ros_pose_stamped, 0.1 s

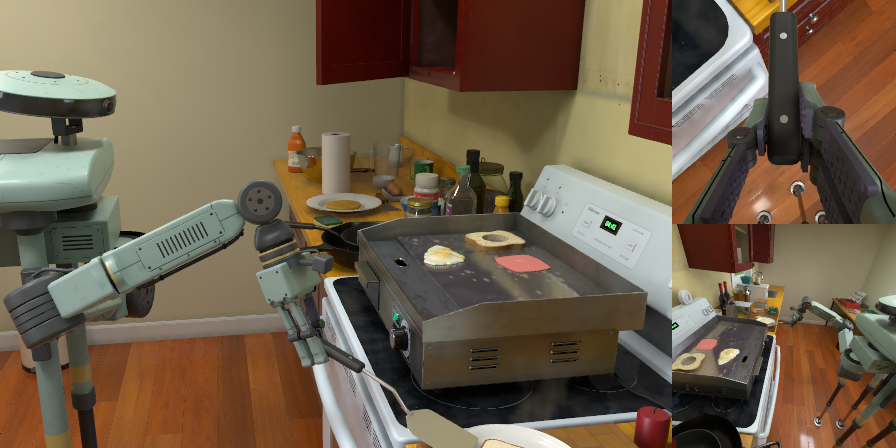R 563 -412 143, 32 -29 -90, -67 -75 1, 19. Base. Camera 404 -1396 627, 18 95 -27, 98 -19 0
pose: {position: {x: 0.5632, y: -0.4119, z: 0.1429}, orientation: {x: 0.912, y: -0.347, z: 0.205, w: 0.082}}
gripper: {position: 0.0191}
base: {forward: 0.0000, left: 0.0000, turn_left: 0.000}

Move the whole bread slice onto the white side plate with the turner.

pose: {position: {x: 0.5490, y: -0.3999, z: 0.1439}, orientation: {x: 0.910, y: -0.346, z: 0.211, w: 0.083}}
gripper: {position: 0.0002}
base: {forward: -0.0001, left: -0.0001, turn_left: 0.000}
